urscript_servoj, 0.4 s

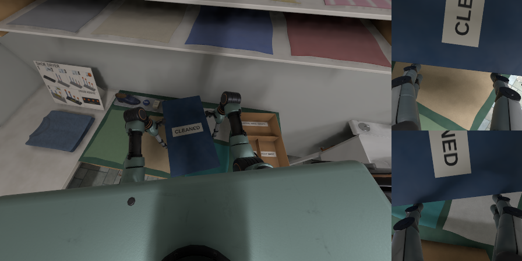R joints 14 -5 85 12 -101 1, 490 -136 141, -3 29 -96, 100 4 -2, 126, tips 0 -74 146, 12 74 147, -12 74 147. L joints 6 -3 96 14 -100 14, 456 151 140, 3 -30 -95, -98 -19 3, 126, tips 0 74 145, 12 -75 147, -12 -74 147. Torso joints 914. Base. Head -6 63. Camera 117 -6 835, 45 -4 -89, -10 -100 0
servoj([0.2518, -0.0893, 1.4920, 0.2149, -1.7633, 0.0210]) # right
rq_move(0) # right
set_thumb([0.000, -0.074, 0.146]) # right
set_index([0.012, 0.074, 0.147]) # right
set_middle([-0.012, 0.074, 0.147]) # right
servoj([0.1011, -0.0552, 1.6822, 0.2487, -1.7454, 0.2437]) # left
rq_move(0) # left
set_thumb([0.000, 0.074, 0.145]) # left
set_index([0.012, -0.075, 0.147]) # left
set_middle([-0.012, -0.074, 0.147]) # left
set_torso([0.914])
set_base([0.000, 0.000, 0.0000])
set_head([-0.0979, 1.0989])

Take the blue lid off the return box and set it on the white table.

servoj([0.2498, -0.0912, 1.4945, 0.2163, -1.7615, 0.0252]) # right
servoj([0.0998, -0.0578, 1.6838, 0.2481, -1.7442, 0.2493]) # left
set_thumb([0.000, 0.072, 0.146]) # left
set_index([0.012, -0.074, 0.147]) # left
set_base([0.004, 0.009, 0.0338])
